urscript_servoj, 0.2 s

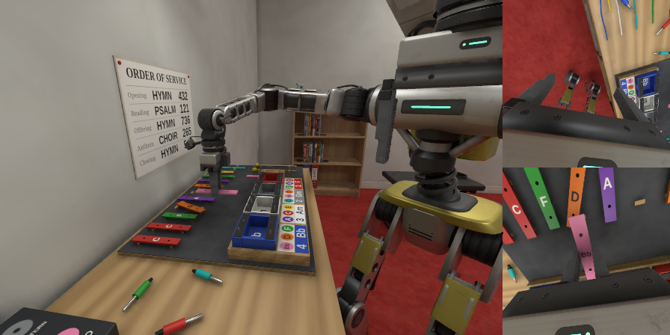R joints 103 61 -114 86 -83 78 -114, 478 -381 91, 1 0 -100, -69 -73 0, 23. L joints 117 35 -94 94 -67 100 -105, 436 140 285, 0 0 -100, 26 -97 0, 110. Torso joints 371. Base. Camera 732 220 351, -51 -81 -29, -84 54 -3
servoj([1.8022, 1.0598, -1.9821, 1.4978, -1.4466, 1.3688, -1.9839]) # right
rq_move(202) # right
servoj([2.0361, 0.6065, -1.6451, 1.6361, -1.1735, 1.7389, -1.8344]) # left
rq_move(0) # left
set_torso([0.371])
set_base([0.000, 0.000, 0.0000])

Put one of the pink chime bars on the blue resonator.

servoj([1.8149, 0.9761, -1.9739, 1.5608, -1.4319, 1.3707, -1.8437]) # right
rq_move(254) # right
